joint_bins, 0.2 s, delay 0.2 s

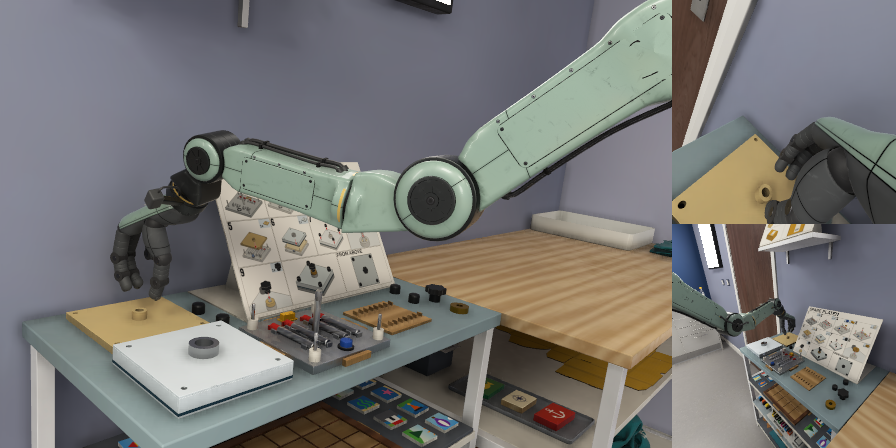R joints -25 41 57 -8 -60 11, 780 318 71, 4 -1 -100, 96 26 3, 38, tips 19 27 149, 31 84 150, 8 85 149, -13 48 79. Torso joints 674. Base. Camera -92 691 377, 73 -66 -19, -65 -75 9

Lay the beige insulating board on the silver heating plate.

128 128 126 128 131 128 81 128 126 128 128 130 128 128 128 128 128 128 128 128 128 128 128
